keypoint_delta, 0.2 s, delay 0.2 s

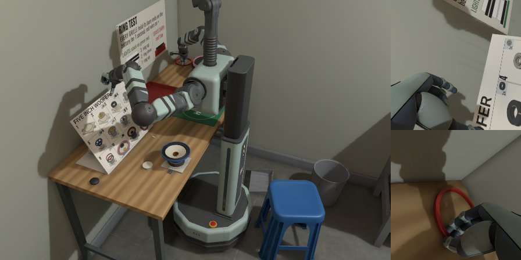R -85 1076 2198, 0 100 0, 6 1 100, 3, tips 13 31 104, 20 47 105, 5 47 105, -8 34 54. L -409 781 1340, -39 91 11, 52 32 -80, 45, tips 13 0 104, 13 -78 105, 5 -37 63, -8 -34 55. Base. Camera 1089, 0 61 79, 100 -1 0

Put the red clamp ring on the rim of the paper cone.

R500497500501500505500500496t501511496i499494498m500494498r500500496 L500500500498498504502501497t500500501i500500500m500500500r500500500
